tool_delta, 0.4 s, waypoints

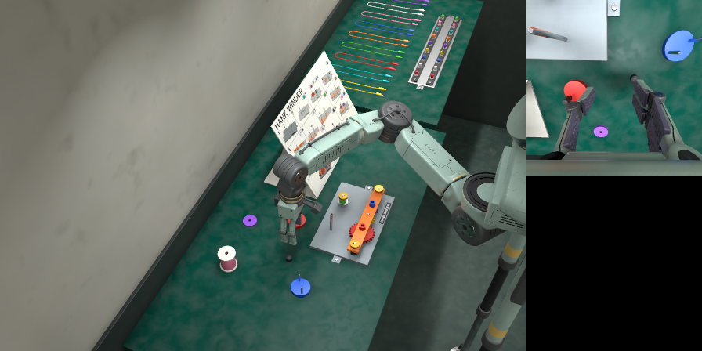R 11 1273 983, 1 100 0, -41 0 -91, 62. Base. Camera 1361, -4 73 69, 100 6 0

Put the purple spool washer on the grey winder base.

R363468521500499446500 B500500500
